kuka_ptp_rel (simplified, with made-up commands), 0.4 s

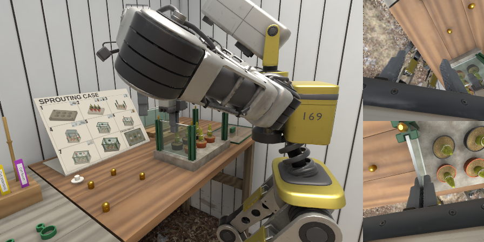R joints 126 9 -114 104 -57 68 100, 355 12 939, 0 -1 -100, -33 -95 0, 3. L joints 122 58 -89 113 -63 108 -94, 350 240 1061, 0 0 -100, 44 -90 0, 64. Torso joints 326. Base. Camera 93 696 1156, 31 -92 -25, -95 -32 -2

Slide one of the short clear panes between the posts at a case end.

R: PTP_REL {A1 -0.06, A2 0.04, A3 0.03, A4 -0.06, A5 0.09, A6 0.09, A7 -0.12}
R: GRIP(15.4)
